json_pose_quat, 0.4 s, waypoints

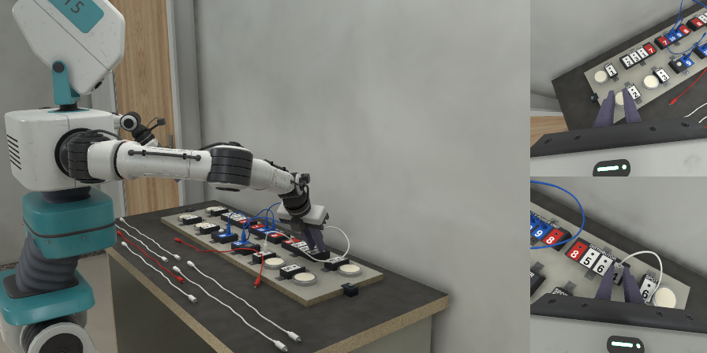R 642 -278 57, 54 23 -81, 38 -93 -1, 21. L 501 338 179, 53 -23 -82, -39 -92 0, 19. Base. Camera -234 -1322 554, 55 81 -21, 82 -56 -3
{"right": {"position": [0.642, -0.278, 0.057], "rotation": [0.065, -0.934, -0.181, -0.300], "gripper": 0.021}, "left": {"position": [0.501, 0.338, 0.179], "rotation": [0.062, 0.934, -0.192, 0.294], "gripper": 0.019}, "base": [0.000, 0.000, 0.000]}

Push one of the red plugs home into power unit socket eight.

{"right": {"position": [0.638, -0.279, 0.065], "rotation": [0.066, -0.934, -0.182, -0.300], "gripper": 0.019}}
